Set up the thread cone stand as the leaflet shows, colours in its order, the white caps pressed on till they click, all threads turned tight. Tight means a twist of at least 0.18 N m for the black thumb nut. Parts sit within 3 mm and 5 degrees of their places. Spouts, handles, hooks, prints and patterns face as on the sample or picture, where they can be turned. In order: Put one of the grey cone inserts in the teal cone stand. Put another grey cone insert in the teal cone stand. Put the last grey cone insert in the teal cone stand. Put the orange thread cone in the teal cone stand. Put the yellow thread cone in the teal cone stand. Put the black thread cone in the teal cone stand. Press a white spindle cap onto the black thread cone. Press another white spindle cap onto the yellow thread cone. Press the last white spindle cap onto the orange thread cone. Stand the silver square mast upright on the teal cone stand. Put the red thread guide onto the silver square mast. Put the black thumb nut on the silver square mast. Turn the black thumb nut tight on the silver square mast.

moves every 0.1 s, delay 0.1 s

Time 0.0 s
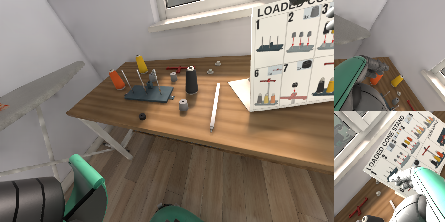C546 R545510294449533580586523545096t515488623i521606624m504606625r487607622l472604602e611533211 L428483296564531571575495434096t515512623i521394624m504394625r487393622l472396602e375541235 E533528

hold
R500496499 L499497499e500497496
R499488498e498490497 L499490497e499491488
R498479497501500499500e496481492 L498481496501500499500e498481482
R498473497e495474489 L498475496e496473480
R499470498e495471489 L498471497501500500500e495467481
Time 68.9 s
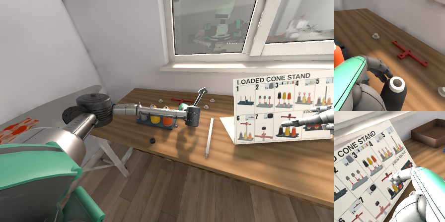C538 R589562306478571567595500531096t515488623i523606624m506606625r490540566l479539560e614555195 L524599369551570550570500428063t515492624i524414625m506414625r490460566l479461560e435549321 E533528

hold
L500500500t500494500i500507500m500506500
Lt500489500i500512500m500511500
Lt500488500i500512500m500512500
Lt500489500m500511500
Lt500497500i500499500m500506500
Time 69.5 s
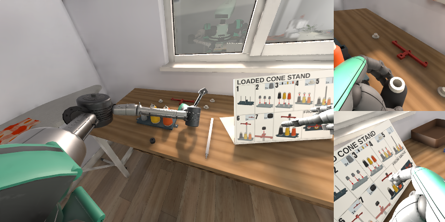C538 R589562306478571567595500531096t515488623i523606624m506606625r490540566l479539560e614555195 L524600369551570550570500428042t515482625i524426625m506425626r490460566l479461560e436549321 E533528

Lt500498499i500502500m500502499
Lt501487497i499506499m500506497r500500498l500500498
Lt501478495i499511498m500510496r500500497
L499496500t501478495i499510498l500500497e500495500
L499489500t501477495i499512498m499512497r500500497e499491501
L496478502t502477494m499513497r500500497l501500498
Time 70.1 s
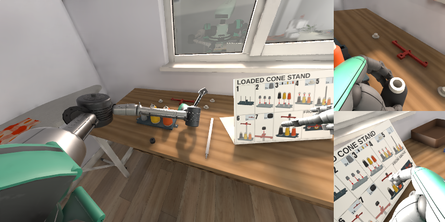C538 R589563306478571567595500531096t515488623i523606624m506606625r490540566l479539560e614555195 L524599369551570550570500428038t515480624i524428625m506427625r491460563l479461557e435547321 E533528

L490470504t502476494i499512498l501499498
L484461508t503474493i499513497m500513496r500500497l501499498
L477457510500499500500l500500498
L473455512i498512497r499500497l500500498
L470456512500499500500e473482491
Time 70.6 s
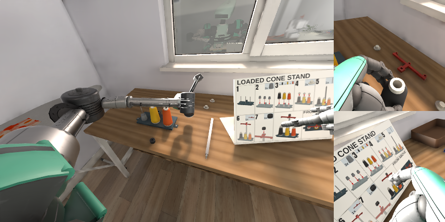C538 R589562306478571567595500531096t515488623i523606624m506606625r490540566l479539560e614555195 L516581373550570550570500429037t515480624i524428625m506428625r491460559l479460554e425541319 E533528

L467459512t502475494m500512496r500499498l500499498e473483489
L464462510500499500500
L460466507t502477494i499511497
L456468505500500500500m500511496r499499499l500499499
L453473501t502478495i499510498
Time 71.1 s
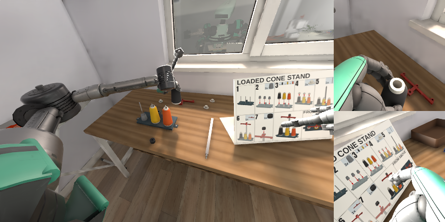C538 R589563306478571567595500531096t515488623i523606624m506606625r490540566l479539560e614555195 L500563378550570551571500430037t515480624i524428625m506428625r491459557l479459552e413535314 E533528

L450479497500501500500r499498499
L449484495500502500500t502476494i499511498
L448487494
L447491494500501501500t502477494
L447496496
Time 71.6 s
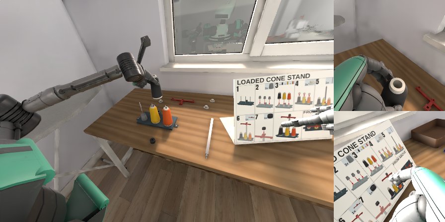C538 R589562306478571567595500531096t515488623i523606624m506606625r490540566l479539560e614555195 L473553376551570549570500428037t515480624i524428625m507428625r490457556l478458551e390535292 E533528

L449502499
L453508503e481507464
L463513506e488507474
L475516510500499500500e494503486
L488515510
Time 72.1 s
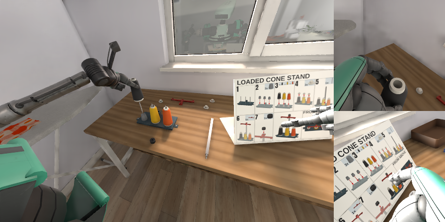C538 R589563306478571567595500531096t515488623i523606624m506606625r490540566l479539560e615555195 L450556378551570549569501428037t515480624i524428625m507428625r490457556l478458551e382537277 E533528

L498512509
L503507506
hold
hold
hold
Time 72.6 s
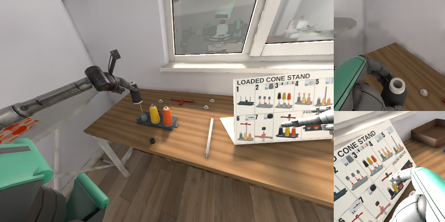C538 R589563306478571567595500531096t515488623i523606624m506606625r490540566l479539560e614555195 L448561381551571550570501428037t515480624i524428625m507428625r490457556l478458551e382537278 E533528

L502502503
L504505505t503478495
L503506504
L501504501
L500505500
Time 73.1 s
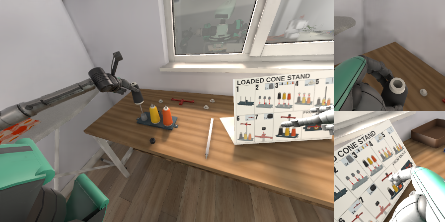C538 R589563306478571567595500531096t515488623i523606624m506606625r490540566l479539560e614555195 L449563382550571550570501428037t516480624i524428625m507428625r490457556l478458551e383536280 E533528

L500508499
L500513500
L500517500
L500525500
L500530500
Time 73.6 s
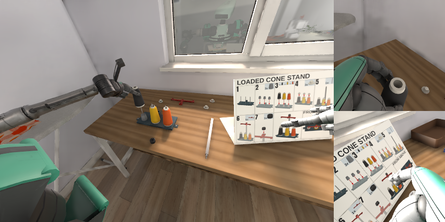C538 R589563306478571567595500531096t515488623i523606624m506606625r490540566l479539560e614555195 L449571383550571550570500428037t516480624i524428625m507428625r490457556l478458551e383536280 E533528

L500532500
L500530500
L500524499
L499515499
L500507500
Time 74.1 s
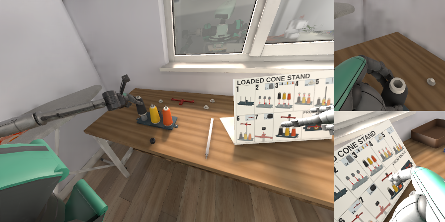C538 R589563306478571567595500531096t515488623i523606624m506606625r490540566l479539560e614555195 L449584382551571550570500428037t516480624i524428625m507428625r490457556l478458551e383536281 E533528

L500502500
hold
hold
L500504499
L500509499
L500513500501500501500
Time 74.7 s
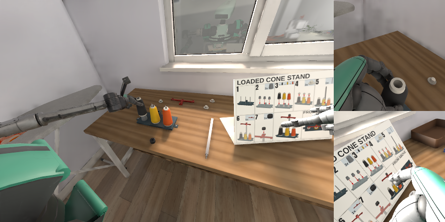C538 R589563306478571567595500531096t515488623i523606624m506606625r490540566l479539560e614555195 L449586382550571550570500429037t516480624i524428625m507428625r490457556l478458551e384536282 E533528

L500514500
L500515500t501477494m499510497
L500514500
L500513500
L500511499
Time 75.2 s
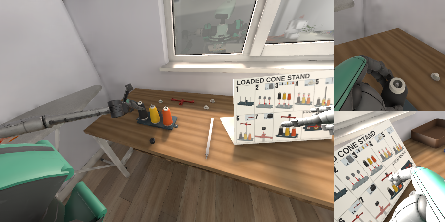C538 R589563306478571567595500531096t515488623i523606624m506606625r490540566l479539560e614555195 L449594383550571550570502429037t515480624i524428625m506428625r490457556l478458551e385537284 E533528

L500506500
hold
hold
hold
R498499499499498500500t500505501i501491501m500494500 Lt500488498i499506499m500506499
R496497498498496499500t500511501i501486501m500489500 L499500499t499500500i500501500m500501500
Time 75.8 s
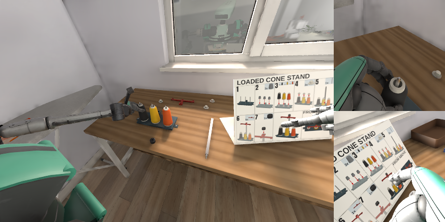C538 R589563306478571567595500531096t515488623i523605624m506606625r490540566l479539560e614555195 L449596383550571550570502429037t516480624i524428625m506428625r490457556l478458551e385537285 E533528

R495496498497495499500t500511501i500486501m500488500 Lt500501500i500499500m500499500
R495496498497495499500t500512500i500489500m500488500 Lt500501500i500498500m500498500
R495496498497494499500t500512500i500489500m500488500 L500500500t500501500i500498500m500498500
R494495497497494498500t500513500i500489500m500488500 L500499500t500502500i500497500m500497500
R494495497497494498500t500513500i500490500m500488500 L498495497500501500500t499508500i500492500m500492500r500500503l500502502
